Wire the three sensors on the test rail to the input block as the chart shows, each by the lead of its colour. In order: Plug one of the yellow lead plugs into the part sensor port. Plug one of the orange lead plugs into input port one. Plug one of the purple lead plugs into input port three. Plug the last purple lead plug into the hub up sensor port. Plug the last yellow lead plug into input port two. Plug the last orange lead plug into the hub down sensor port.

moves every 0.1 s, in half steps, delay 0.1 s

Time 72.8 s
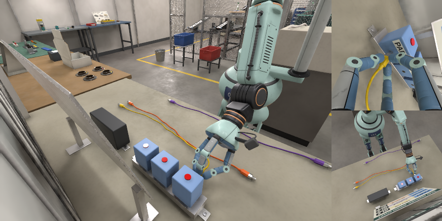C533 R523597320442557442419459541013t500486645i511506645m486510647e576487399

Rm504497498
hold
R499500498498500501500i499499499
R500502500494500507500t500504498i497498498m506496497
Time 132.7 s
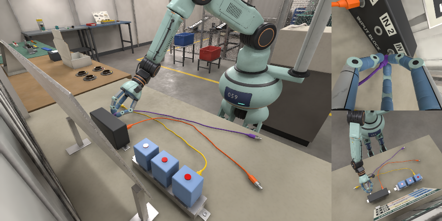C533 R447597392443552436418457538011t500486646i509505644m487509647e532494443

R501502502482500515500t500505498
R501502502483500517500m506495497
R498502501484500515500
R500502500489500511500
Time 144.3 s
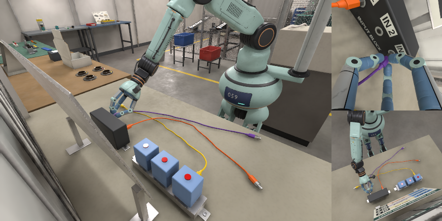C533 R447598391444554437417458537013t500486645i510506644m487510646e533494442

R499504503482500515500i497499499m505496497
R499502503479500519500
R501502502481500518500t500505498i498498499m506496497
R501502502484500515500t500504498i499499500m504496498
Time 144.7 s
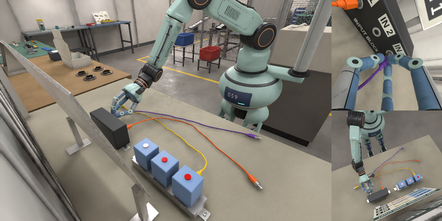C533 R447598392439538431423454543009t500486646i507504643m488510646e530499443

R500502500490500508500
R499502498
hold
R497500499
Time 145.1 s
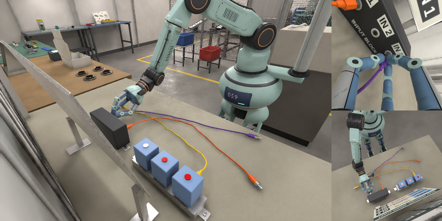C533 R446598392438535430424453545009t500487645i507504644m488510646e529501443

R497500499
Rt500505498i498499499m505494497
Rt500506497i497498498m506493496
Rt500507497i496498497m508492496
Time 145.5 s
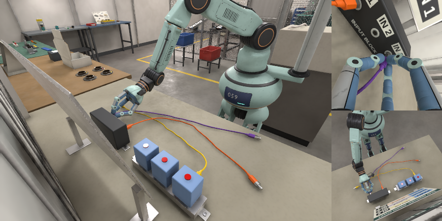C533 R446598392438535430424453545007t500487645i505503642m488510645e529501443

Rt500509496i495497497m510491495
R499500498t500508496i497499498m508492495
Rt500509496i497498498m509491494
Rt500510495i496498497m511490493
hold
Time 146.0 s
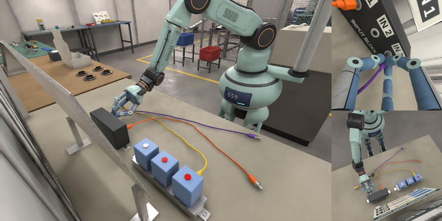C533 R446598391438535430424453545005t500488645i504502641m489510645e529501443

Ri496498498m510490493
Ri497498498
R497500499
R497500497
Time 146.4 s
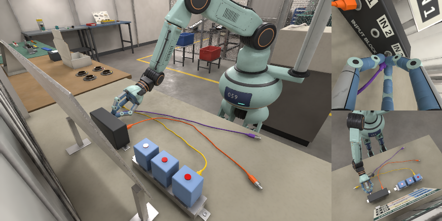C533 R446598391438535430424453545005t500488645i504502641m489510645e529501443

hold
R496502495
R496502495i498499499m508489494
R496500495
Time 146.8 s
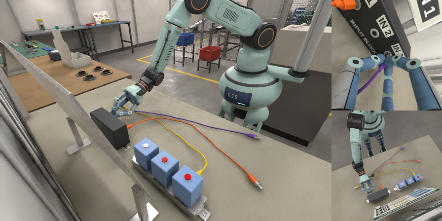C533 R446598391438535430424453545004t500488645i503501641m490510645e529501443

R496500495
hold
Ri497498498m508489494
hold
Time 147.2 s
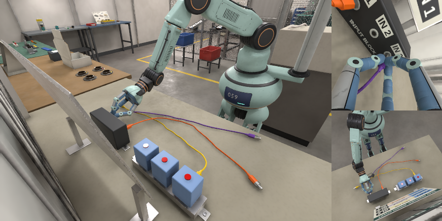C533 R446598391438535430424453545003t500488645i503501641m490509645e529501443

hold
R499502498t500505498i499499500m504494498
R501502502t500497501i504502502m497504502
R502504506t500492502i510505504m495506503
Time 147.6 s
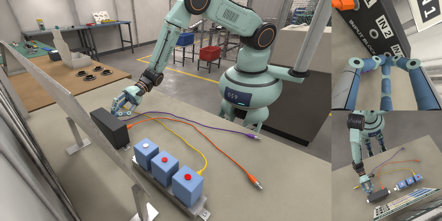C533 R445598391438535430424453545001t500489644i503502641m490505644e528501443

R502506506500502500500t500492502i511506504m494505502
R500510504500504500500i509505504
R500510504500504500500i506504503m497501501
R501508502500504500500
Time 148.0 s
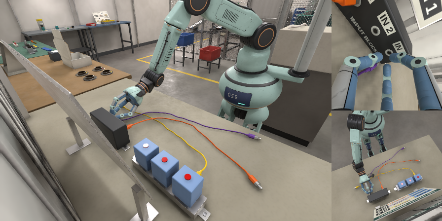C533 R445600392436535431425453546020t500482646i515509646m484510646e528502443

Rt500499500
hold
Rt500505500i496497500m504497500
Rt500504500
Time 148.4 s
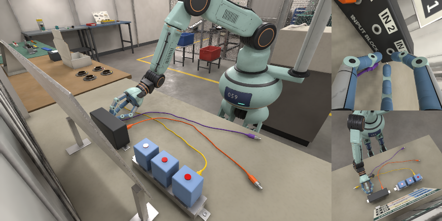C533 R446600392436535432425453547017t500484646i514508647m486508647e528502443

Rt500505500i495497500m504497500
Rt500505500i495497500m505497500
Ri495498500m505497500
Rt500505500i495497500m505497500
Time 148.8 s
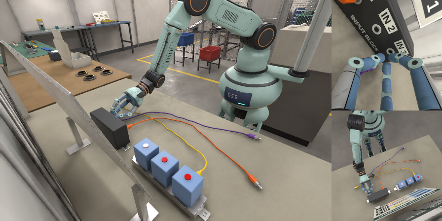C533 R446600392436535432425453547005t500489646i509505647m491505647e528502443

Rt500505500i495497499m505497499
Rt500505500i495497499m505497499
Ri498499499m502499499
Rt500504498i494496497m506497497
Rt500504498i493496497m507496497
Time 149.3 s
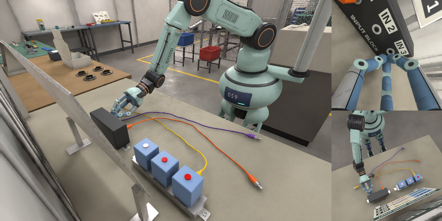C533 R446600392436535432425453547000t500492647i506503648m494503648e528502443

hold
Rt500504498
R501500502
R503496503502500499500t500500498i498499497m502499497
R507492506505500496500t500493499i506503498m494504498
R511488513508500493500t500488500i511507499m489507499
R515484518509500490500
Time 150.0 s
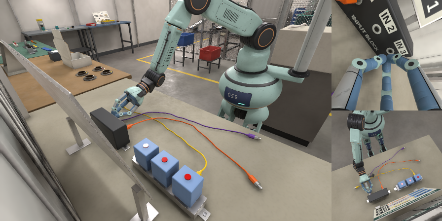C533 R447599394437539433424454545010t500486646i511506646m489506646e530499443

R519480521513500489500
R521480522514500486500t500498500
R521480520514500486500
R518482519513500489500
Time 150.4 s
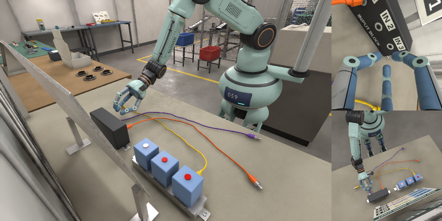C533 R451595398440549437420457542024t500480647i517510647m483510646e535489445

R512486515508500493500
R507490508506500493500
R503496503
hold
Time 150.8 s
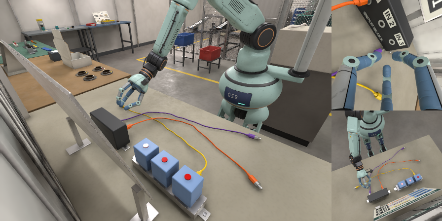C533 R453592400443556440418458539025t500480647i517510647m483510646e537485446

hold
hold
R501504497500504500500
R504510494500512500500
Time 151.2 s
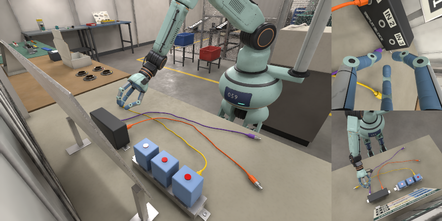C533 R454593400442556441418458540025t500480647i517510647m483510646e537485446

R507516491500522500500
R509520490500528500500
R511522489500530500500
R511522489500532500500
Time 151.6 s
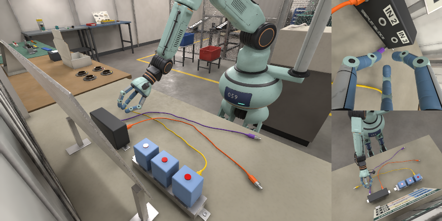C533 R455597398431556454429459557025t500480647i517510647m483510646e539486440

R508516493500526500500
R507512495500516500500
R502506499501508502500
hold
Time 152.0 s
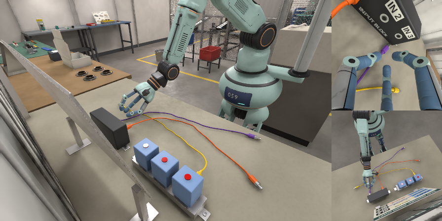C533 R456600398426556462435458564025t500480647i517510647m483510646e540487435

hold
hold
R494502496
R486506492
R476512488499502498500
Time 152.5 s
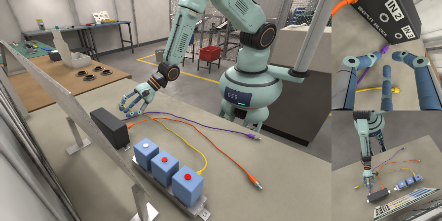C533 R455600397426556462436458564025t500480647i517510647m483510646e540488435

R470518484
R468520484500502500500
R472520487
R479520491
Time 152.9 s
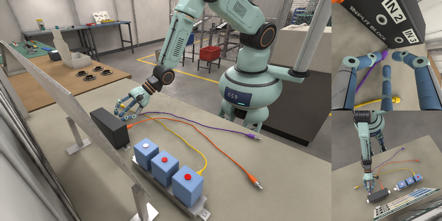C533 R449604394426556463436459565025t500480647i517510647m483510646e536494433

R489520494
R494516496
R497512499t500504500i496497500m504497500
R497512499t500503501
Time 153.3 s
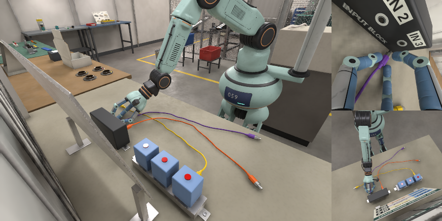C533 R447607393426556463436459565022t500483645i517510647m484511646e535497432

R497512499
R498510501t500498500i497499498m500497499
R498512501t500500499i495497497m503494497
Rm504494497
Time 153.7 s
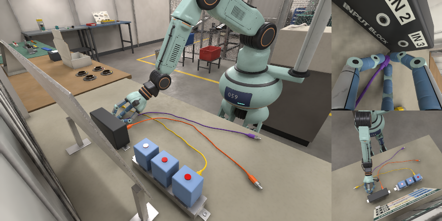C533 R447607393426555463436459565014t500487645i513507646m487511646e535498432

Rt500502500i496497498m504493497
hold
hold
hold
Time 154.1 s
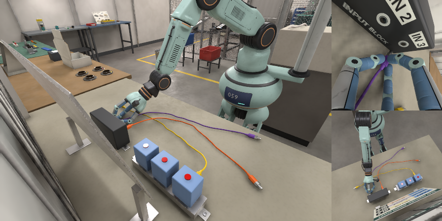C533 R447607392426555463436459565010t500488644i509504643m488511646e535498432

hold
R499508503
R499506503
R499502503
R499498503
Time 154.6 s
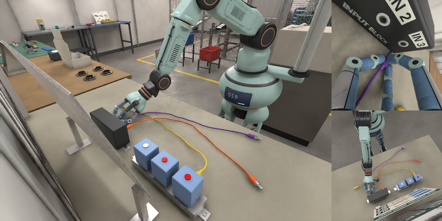C533 R446607393426556463436459565010t500487645i508504643m488510646e535498432

R501492502
R500488500
R500484500t500502499i502502501m502495499
R500482500t500501499m501496499
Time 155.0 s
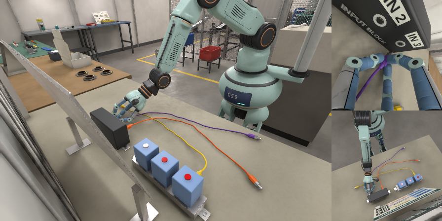C533 R446605393426556463436459565011t500485646i508504643m487509646e536496432

R500480500
R500480500t500502499
R500482500m502497499
R500486500
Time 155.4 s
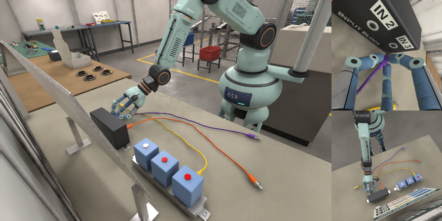C533 R446601393426556463436459565013t500484646i510506644m487509646e537493433

hold
R500498500
hold
hold
R503498503500496500500
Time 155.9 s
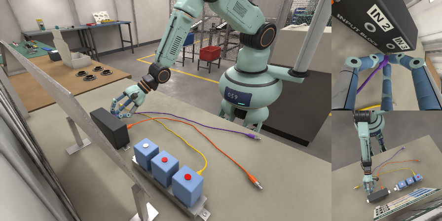C533 R446600393426556463436459565013t500485646i510506644m486509646e538492433

R507494508500490500500
R510488515500480500500
R514486518498472501500
R519486521498466501500
